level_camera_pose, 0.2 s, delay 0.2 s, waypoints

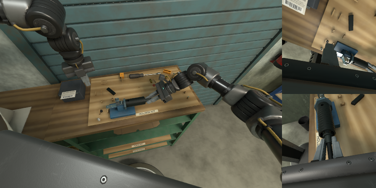R 42 525 367, -80 57 -17, -21 0 98, 17. L -255 400 379, 0 100 0, 91 0 42, 0. Base. Head 14 52. Camera 592, 0 79 61, 100 0 0
R510631342420557483479500598017 L436600345500600500591500542000 B500500500 E500500

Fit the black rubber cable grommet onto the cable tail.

R509631342420557483479500598000 E499500
